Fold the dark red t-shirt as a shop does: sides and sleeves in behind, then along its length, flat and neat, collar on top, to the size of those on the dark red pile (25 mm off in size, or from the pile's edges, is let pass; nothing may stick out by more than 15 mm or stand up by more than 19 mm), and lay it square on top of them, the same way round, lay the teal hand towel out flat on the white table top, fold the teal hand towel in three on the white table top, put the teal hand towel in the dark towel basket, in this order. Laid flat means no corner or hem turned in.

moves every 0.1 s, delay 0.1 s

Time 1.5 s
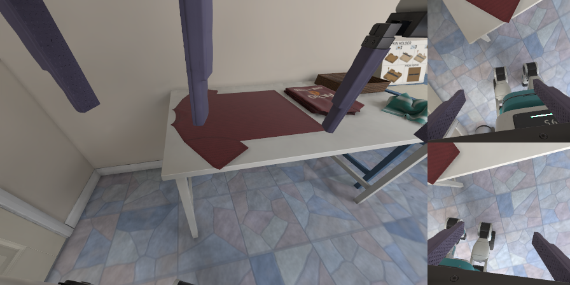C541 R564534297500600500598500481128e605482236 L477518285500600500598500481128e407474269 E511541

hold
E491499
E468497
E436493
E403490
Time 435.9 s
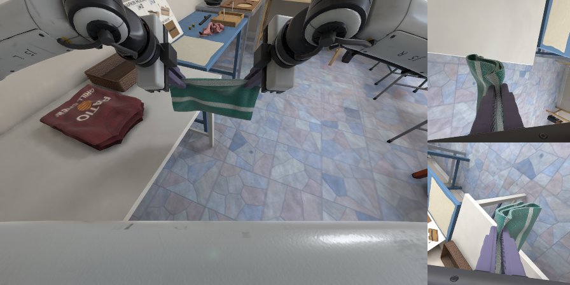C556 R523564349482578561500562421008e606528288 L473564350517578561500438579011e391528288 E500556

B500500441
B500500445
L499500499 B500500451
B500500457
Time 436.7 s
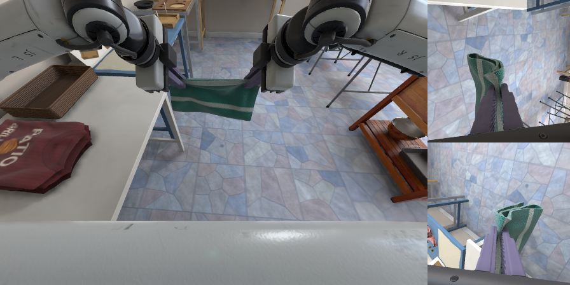C556 R523563349482578561500562421008e605528289 L473564349517578561500438579011e390528288 E500556

R499500500 L498499500 B500500489
hold
B504500500
B510500500
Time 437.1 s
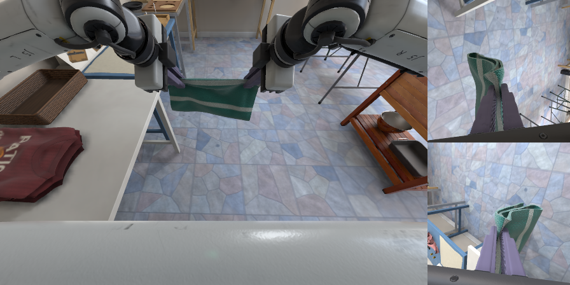C556 R523563349482578561500562421008e605528289 L472563349517577561500438579011e390528288 E500556

B518500500
B525500500
L500501501 B532500500
B539500500
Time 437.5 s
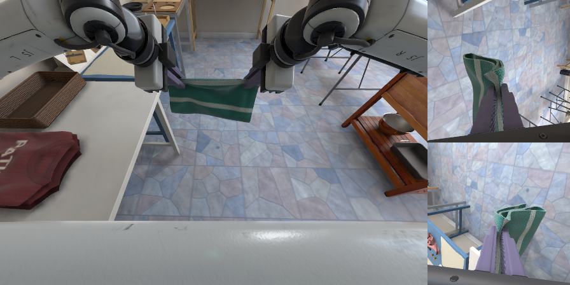C556 R523563349483577561500562421008e605528289 L472563350517577561500438579011e390528288 E500556

B545500500
B550500500
B555500500
B559500500
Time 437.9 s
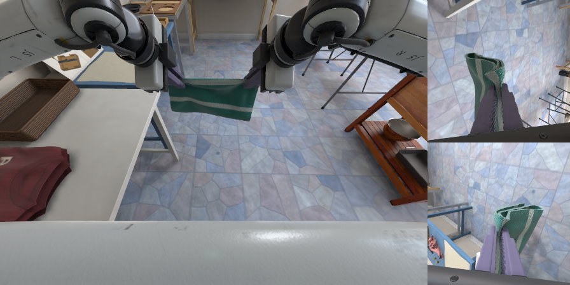C556 R523563349483578561500562421008e605528289 L472563349517577561500438579011e390528288 E500556

B562500500
B565500500
R500500500 B568500500
B570500500
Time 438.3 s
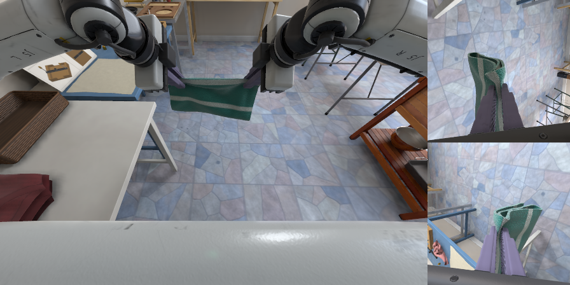C556 R523563349483578561500562421008e605528289 L472563350517577561500438579011e390528288 E500556

B570500500
B570500500
B569500500
B567500500
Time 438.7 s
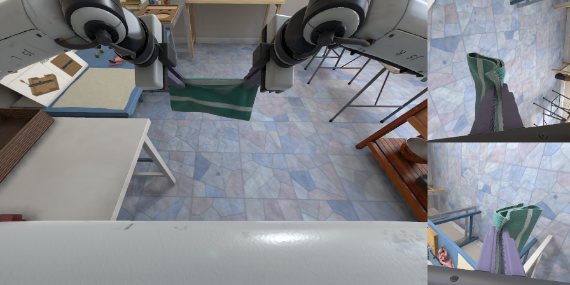C556 R523564349483578561500562421008e605528289 L472563349517578561500438579011e390528288 E500556

B565500500
B562500500
B558500500
B553500500
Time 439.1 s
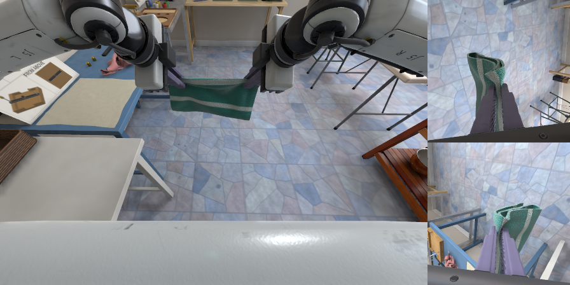C556 R523564349483578561500561421008e605527289 L472564349517578561500438579011e390528288 E500556

B548500500
B542500500
B536500500
B530500500
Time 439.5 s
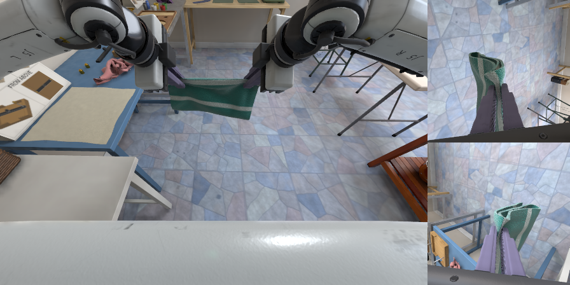C556 R523564349483578560500561421008e605527289 L472564349517578561500438579011e390528288 E500556

B523500500
B516500500
B508500500
B503500502
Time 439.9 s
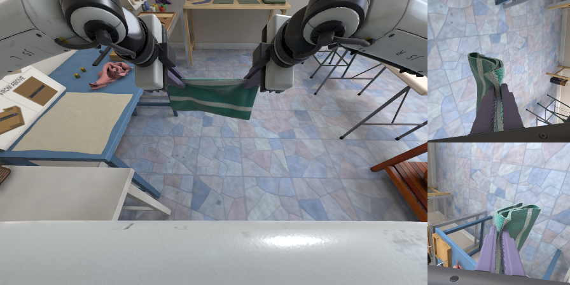C556 R523564349483578560500561421008e605527289 L472564349517578561500439579011e390528288 E500556

B502500508
B505500518
B508500529
R499501501 B512500538
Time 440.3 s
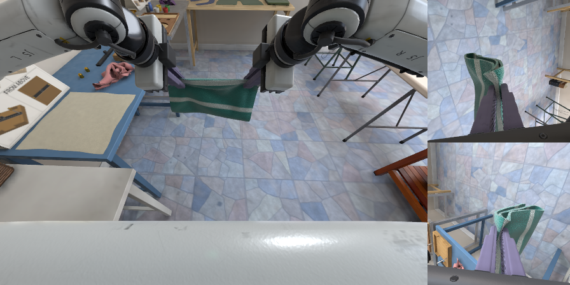C556 R523563349482577561500562421008e605528289 L472563350517577561500438579011e390528288 E500556

L498500500 B514500547
R499500500 B516501554
B518501561
R499499500500499499500 B520501567
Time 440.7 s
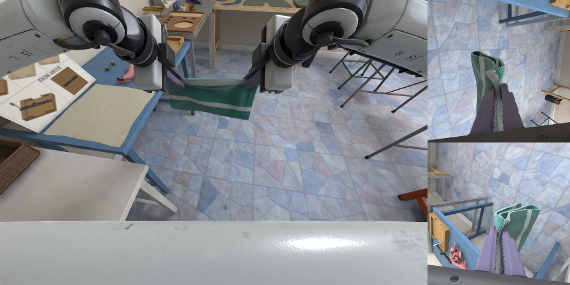C556 R522564349482578561499561421008e605528289 L472563349517578561500438579011e390528288 E500556

B521501572
L499500500500499500500 B521502575
R499500500 B522502577
B522502578
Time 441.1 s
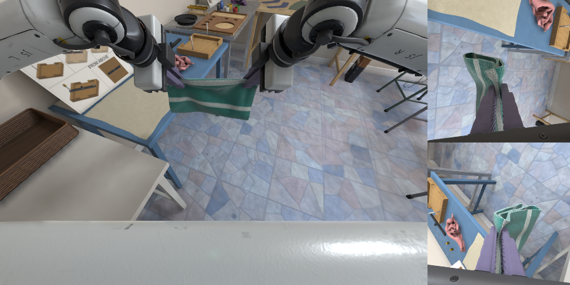C556 R522563349483578560500561421008e604527289 L472564349517578561500438579011e390528288 E500556

B522502578
B522501576
B521501573
B519501568
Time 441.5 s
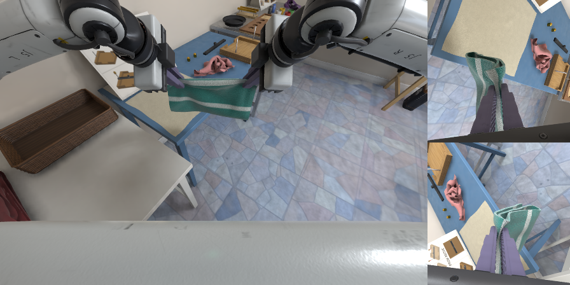C556 R522564349483578560500561421008e605527289 L472564349517577561500438579011e390528288 E500556

B518501562
R501499499 B516501556
L501500500 B514501549
B511501540
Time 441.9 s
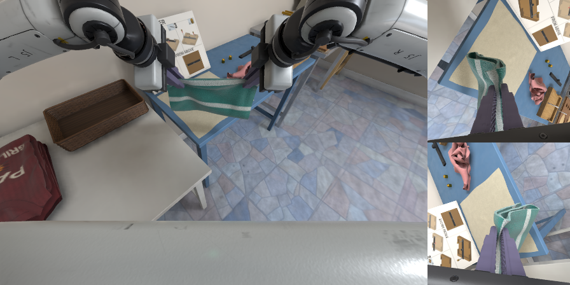C556 R522564349483578560500561421008e605527289 L472564349517577561500438579011e390528288 E500556

B509500530
B506500521
R501500500 B503500511
R502500499 L501499500
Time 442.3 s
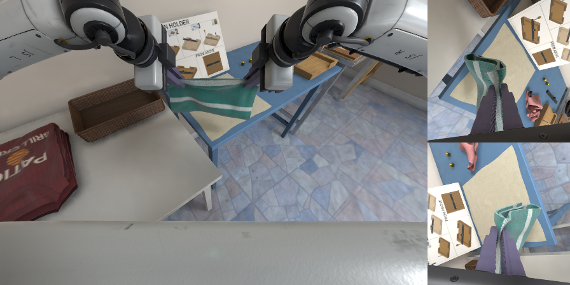C556 R522564349483578560500561421008e605527289 L472564349517578561500438579011e390528288 E500556

B500500501
R501500500500500500500 B501500502
B502500504
B502500506
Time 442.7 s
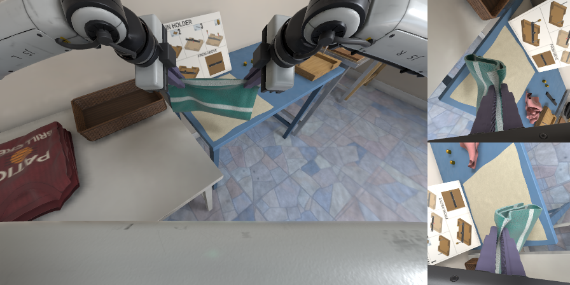C556 R523563349482578561500562421008e605528289 L472563350517578561500438579011e390528288 E500556

B502500508
L500500499 B502500509
B503500510
B504500511
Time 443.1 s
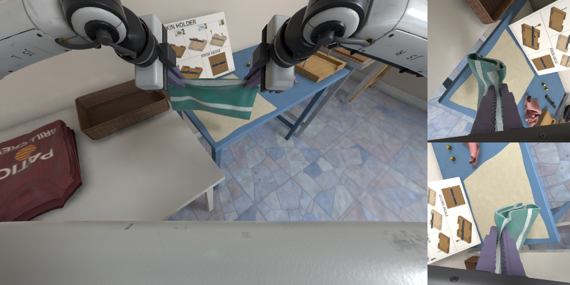C556 R523564349483578561500561421008e605528289 L472563349517577561500438579011e390528288 E500556

B504500512
B504500513
B504500514
B504500515
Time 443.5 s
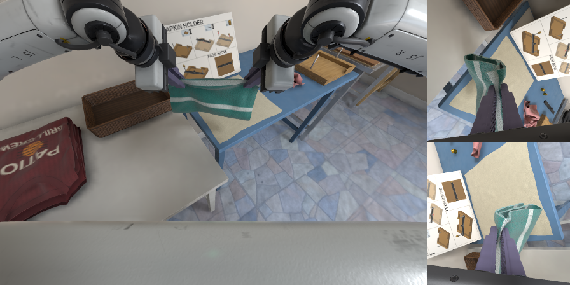C556 R523564349483578561500561421008e605528289 L472564349517578561500438579011e390528288 E500556

B504500516
B505500517
B505500517
B505500517
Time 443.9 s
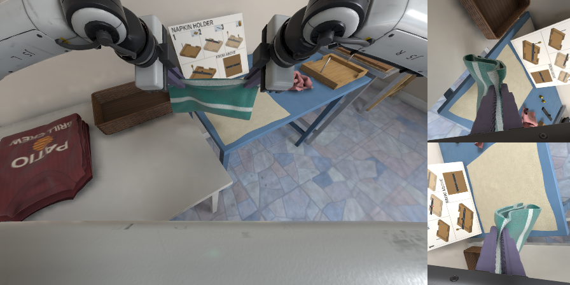C556 R523564349483578561500561421008e605528289 L472563349517577561500438579011e390528288 E500556

B505500517
B505500517
B505500517
B505500517
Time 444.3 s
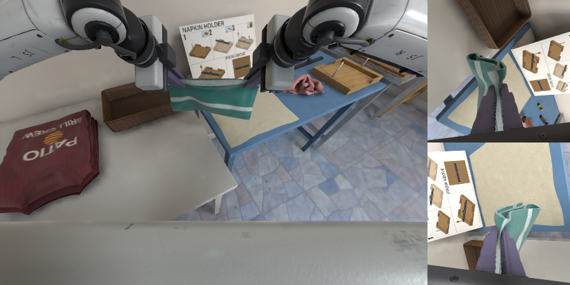C556 R523564349483578561500561421008e605528289 L472564349517578561500438579010e390528288 E500556

B504500517
B504500516
B505500515
B505500515
